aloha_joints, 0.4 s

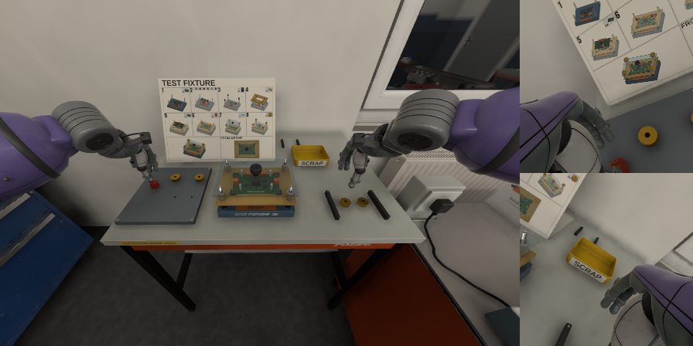R joints 139 62 -107 116 62 -66 66, 555 -238 103, 0 0 -100, 100 -8 0, 55, tips 15 12 124, 24 82 126, 7 82 126, -10 40 65. L joints 114 64 -81 102 55 -71 60, 595 326 74, 1 -1 -100, -95 -30 0, 31, tips 15 -24 124, 24 -70 125, 6 -69 125, -10 -40 65. Torso joints 318. Base. Head 0 40. Camera 200 1 408, 76 0 -65, 0 -100 0
[1.995, 1.125, -1.410, 1.787, 0.957, -1.239, 1.053, 0.32, 0.015, -0.024, 0.124, 0.024, -0.070, 0.125, 0.006, -0.069, 0.125, -0.010, -0.040, 0.065, 2.432, 1.079, -1.859, 2.019, 1.083, -1.159, 1.150, 0.57, 0.015, 0.012, 0.124, 0.024, 0.082, 0.126, 0.007, 0.082, 0.126, -0.010, 0.040, 0.065, 0.318, 0.000, 0.000, 0.000, 0.001, 0.704]

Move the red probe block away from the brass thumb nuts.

[1.994, 1.127, -1.408, 1.779, 0.951, -1.262, 1.067, 0.32, 0.015, -0.023, 0.125, 0.024, -0.070, 0.126, 0.006, -0.069, 0.125, -0.010, -0.040, 0.066, 2.431, 1.080, -1.859, 2.018, 1.082, -1.159, 1.151, 0.57, 0.015, 0.012, 0.124, 0.024, 0.082, 0.125, 0.007, 0.082, 0.126, -0.010, 0.040, 0.066, 0.318, 0.000, 0.000, 0.000, 0.000, 0.704]
